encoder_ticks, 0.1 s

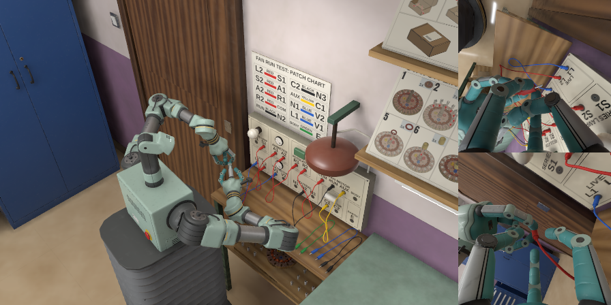R joints 64 26 -104 122 -38 -54 -58, 439 123 195, 52 84 14, 7 12 -99, 41, tips 0 -28 147, 24 14 146, -24 14 146. L joints 103 47 -96 130 -129 92 114, 460 161 206, 36 -13 -92, 54 83 9, 19, tips 0 -28 100, 12 -4 145, -11 -3 144. Torso joints 350. Base. Camera -417 -1179 1551, 43 65 -63, 80 -60 -7
2772,2342,867,3441,1616,1436,1389,41,0,-28,147,24,14,146,-24,14,146,3225,2582,960,3531,585,3099,3343,19,0,-28,100,12,-4,145,-11,-3,144,350,0,0,2048

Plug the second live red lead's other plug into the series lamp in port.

2760,2333,873,3411,1556,1454,1416,31,0,-23,146,22,13,146,-20,12,146,3225,2582,960,3531,585,3099,3342,3,0,-28,101,3,-4,141,-2,-2,139,350,0,0,2048
